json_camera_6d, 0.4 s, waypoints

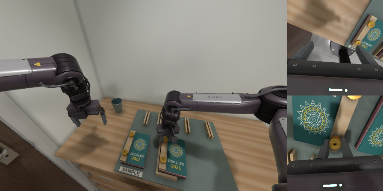R 124 250 595, 0 80 60, -99 8 -11, 28. L -243 128 488, 0 80 60, 99 -6 9, 110. Base. Camera 659, 0 -80 -60
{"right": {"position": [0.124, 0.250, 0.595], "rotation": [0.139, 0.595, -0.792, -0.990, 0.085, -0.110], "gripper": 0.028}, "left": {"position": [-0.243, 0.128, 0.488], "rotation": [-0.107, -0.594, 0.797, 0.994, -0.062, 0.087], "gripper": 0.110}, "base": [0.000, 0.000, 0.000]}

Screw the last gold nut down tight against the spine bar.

{"right": {"position": [0.124, 0.250, 0.595], "rotation": [0.123, 0.597, -0.793, -0.992, 0.075, -0.097], "gripper": 0.051}, "left": {"position": [-0.243, 0.129, 0.488], "rotation": [-0.107, -0.594, 0.797, 0.994, -0.062, 0.087], "gripper": 0.110}, "base": [0.000, 0.000, 0.000]}
